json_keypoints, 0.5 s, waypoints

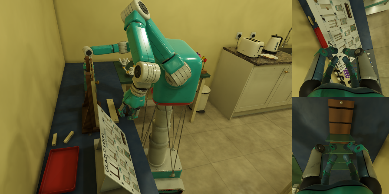R 580 -317 913, 4 2 -100, 86 -51 2, 26, tips 0 -20 123, 20 0 123, 0 20 123, -20 0 123. L 274 441 1139, 30 -15 -94, -81 -56 -16, 19, tips 0 16 123, 17 0 123, 0 -16 123, -17 0 123. Base. Camera 279 992 1585, -11 -83 -55, -99 9 7
{"right": {"points": [576.2, -319.7, 1033.1, 560.6, -305.3, 912.8, 600.3, -328.8, 913.7], "thumb": [0.0, -19.9, 122.8], "index": [19.7, 0.0, 123.0], "middle": [0.0, 19.6, 123.2], "ring": [-20.1, 0.0, 123.5]}, "left": {"points": [239.0, 459.9, 1252.6, 258.4, 430.5, 1136.2, 290.5, 452.4, 1142.7], "thumb": [0.0, 16.4, 122.9], "index": [16.7, 0.0, 123.1], "middle": [0.0, -16.4, 122.9], "ring": [-16.9, 0.0, 123.0]}, "base": [0.0, 0.0, 0.000]}

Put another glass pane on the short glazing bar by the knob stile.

{"right": {"points": [585.8, -322.2, 1022.3, 565.6, -308.2, 902.6, 603.9, -333.2, 902.0], "thumb": [0.0, -19.1, 122.5], "ring": [-19.4, 0.0, 122.6]}, "left": {"points": [238.8, 459.8, 1252.7, 258.2, 430.3, 1136.4, 290.3, 452.2, 1142.8], "thumb": [0.0, 16.1, 122.8], "index": [17.6, 0.0, 123.1], "middle": [0.0, -17.1, 123.4], "ring": [-17.0, 0.0, 123.0]}, "base": [0.2, 0.0, 0.000]}
